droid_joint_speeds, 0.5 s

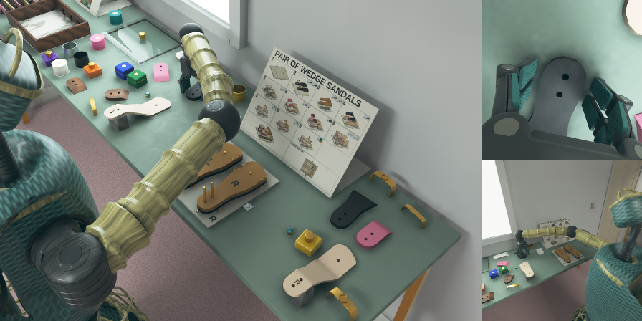R joints 96 -13 84 55 -81 -87 48, 789 357 17, 0 1 -100, -33 94 1, 77. Torso joints 473. Base. Camera -60 -898 1138, 46 54 -70, 76 -65 0

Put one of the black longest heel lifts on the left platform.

[0.00, 0.00, 0.00, 0.00, 0.00, 0.00, 0.00, 0.42, 0.000, 0.000, 0.000, 0.000]
